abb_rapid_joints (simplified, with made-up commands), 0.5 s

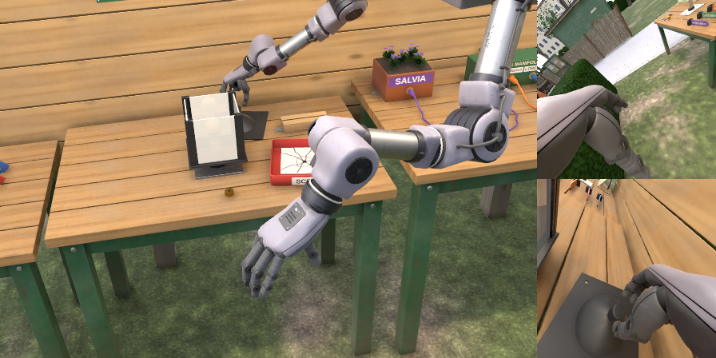R joints -5 34 52 16 -21 39, 334 -653 92, 0 0 -100, 75 -66 0, 42, tips 15 18 124, 23 76 125, 5 76 125, -11 40 66, -27 38 59. L joints 23 23 87 23 -73 -1, 592 425 346, 0 0 -100, -100 0 0, 96, tips 15 12 123, 26 -105 124, 5 -106 125, -16 -106 122, -40 -102 103. Torso joints 683. Base. Camera 846 1102 1026, -27 -78 -57, -93 36 -4
T_ROB_R: MoveAbsJ [-5.0,34.3,52.0,16.0,-21.2,38.9], v10, fine, tool0;
T_ROB_R: g_MoveTo 42.4;
T_ROB_R: Set_thumb [15.3,18.2,124.0];
T_ROB_R: Set_index [23.1,75.7,125.2];
T_ROB_R: Set_middle [5.0,75.6,125.0];
T_ROB_R: Set_ring [-11.3,40.2,66.0];
T_ROB_R: Set_little [-27.1,37.7,59.2];
T_ROB_L: MoveAbsJ [22.5,23.1,86.8,23.5,-72.6,-1.3], v10, fine, tool0;
T_ROB_L: g_MoveTo 96.0;
T_ROB_L: Set_thumb [15.0,12.0,123.1];
T_ROB_L: Set_index [25.9,-105.4,124.4];
T_ROB_L: Set_middle [5.0,-106.2,125.3];
T_ROB_L: Set_ring [-16.1,-106.3,121.7];
T_ROB_L: Set_little [-39.7,-102.0,103.2];
Set_torso [682.6];
Set_base [0.0,0.0,0.0];

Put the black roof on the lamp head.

T_ROB_R: MoveAbsJ [2.1,31.6,39.8,18.8,-15.7,31.3], v100, fine, tool0;
T_ROB_R: g_MoveTo 29.2;
T_ROB_R: Set_thumb [15.3,24.0,124.1];
T_ROB_R: Set_index [22.7,67.8,125.1];
T_ROB_R: Set_middle [5.0,66.8,125.0];
T_ROB_R: Set_ring [-11.4,40.4,66.4];
T_ROB_R: Set_little [-27.5,38.3,58.9];
Set_base [0.0,-0.1,0.0];
